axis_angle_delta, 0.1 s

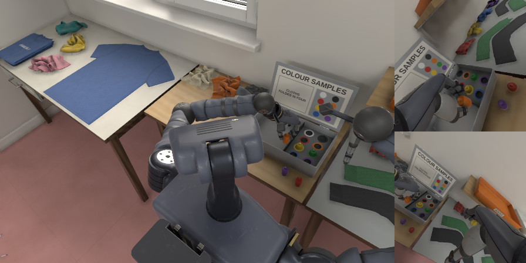R 444 -162 352, 0 0 -100, 100 0 0, 96, tips 15 -12 123, 21 106 124, 4 106 125, -13 107 122, -28 104 102. L 542 70 144, -1 0 -100, -81 59 1, 18, tips 14 -27 125, 25 -61 126, 6 -60 125, -10 -43 56, -22 -42 51. Base. Camera -165 -187 1006, 45 49 -75, 64 -76 -11

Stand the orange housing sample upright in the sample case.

right position: 0.0 0.0 0.0
left position: 3.5 -3.4 -0.1; rotation: -0.01 -0.15 0.99 4.1; gripper: 0.3; thumb: 0.2 -1.3 -0.3; index: -0.2 0.9 -0.3; middle: 0.0 0.4 -0.2; ring: -0.1 0.0 0.0; little: 0.0 0.0 0.0
base: 0.0 0.0 0.0
